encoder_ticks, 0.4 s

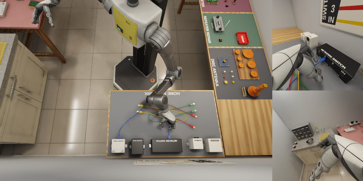R joints -35 109 60 134 -112 70 -40, 491 -338 435, 65 42 -63, 48 -87 -8, 104, tips 9 -10 133, 25 112 135, 7 113 135, -11 113 131. L joints -16 23 18 124 -15 -92 111, 354 632 80, 53 21 -82, 41 -91 3, 14, tips 16 -29 122, 18 -73 124, 7 -47 80, -11 -43 71. Torso joints 732. Base. Camera 614 568 1277, -25 -22 -94, -71 71 2
1645,3286,2731,3578,768,2843,1590,104,9,-10,133,25,112,135,7,113,135,-11,113,131,1866,2306,2254,3462,1874,999,3310,14,16,-29,122,18,-73,124,7,-47,80,-11,-43,71,732,0,0,2048

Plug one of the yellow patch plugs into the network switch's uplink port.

1645,3287,2732,3576,769,2844,1589,104,9,-10,133,25,112,135,7,113,135,-11,113,131,1726,2332,2237,3548,2018,1217,3195,14,16,-29,122,17,-73,123,7,-47,80,-11,-44,71,731,0,0,2048
